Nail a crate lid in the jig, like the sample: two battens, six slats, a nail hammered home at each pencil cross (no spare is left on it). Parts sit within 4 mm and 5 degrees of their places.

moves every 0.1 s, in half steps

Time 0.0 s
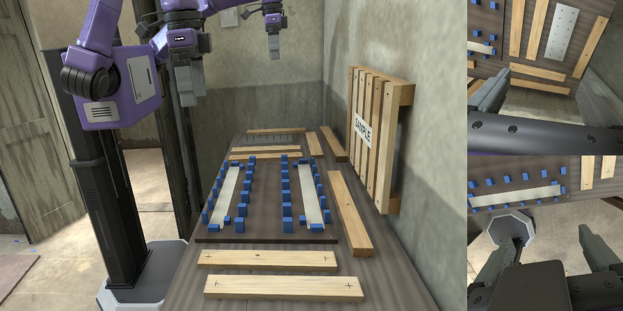C521 R482528402500600500491500400094e434453469 L537519513500600500509500600094e467476558

hold
L485504514500506500500
L461514539500516500500
L437522564500528500500
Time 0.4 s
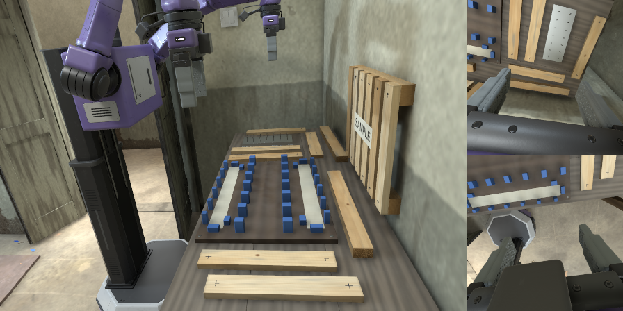C521 R482528402500600500491500400094e434453469 L534521516500600500513500599094e465472561

L415528585500536500500
L403532593500542500500
L396536599500544500500
L395538598500546500500e431448620
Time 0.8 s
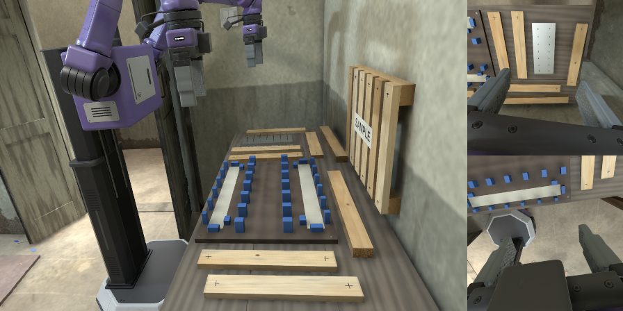C521 R482528402500600500491500400094e434453469 L520525531501600500534500594094e454458577

L395538600501546503500
L395538600501546503500
L394538602501544503500e437492624
L403536593502542501500e448510629
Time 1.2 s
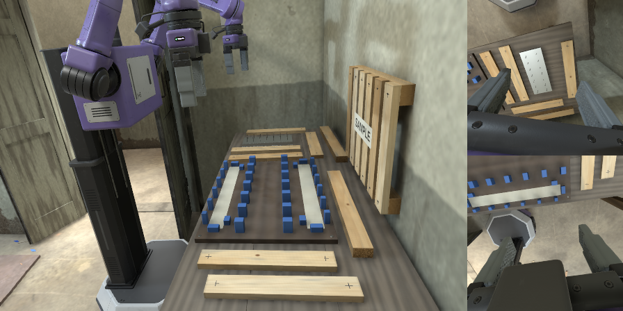C521 R482528402500600500491500400094e434453469 L504531546501600499556500583094e443453596

L431526566502530501500e468518600
L461514536
hold
hold
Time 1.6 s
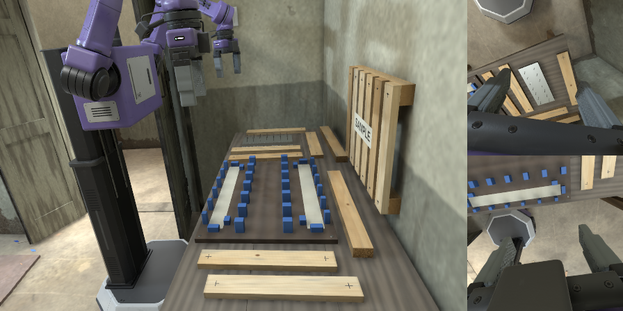C521 R482528403500600500491500400094e434453469 L497534553501600500565500576094e439455609

hold
hold
R499494502 L499496502
R499484502e500484500 L501484503e503486499
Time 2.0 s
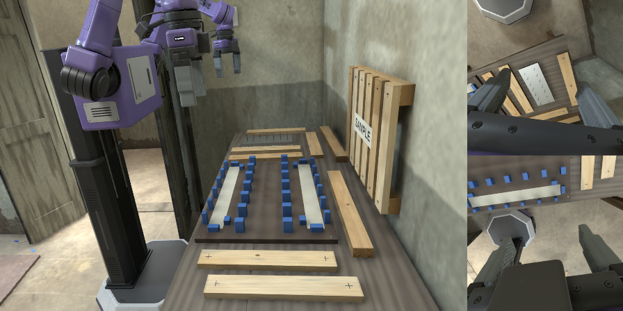C521 R482528403500600500491500400094e434453469 L497534553500600500564500576094e439455609

R500468500e500468500 L500468500e502468501
R500450500e500450500 L500450500e500452500
R500434500e497442501 L500436500e498442499
R500430500e497440501 L500432500e497440498
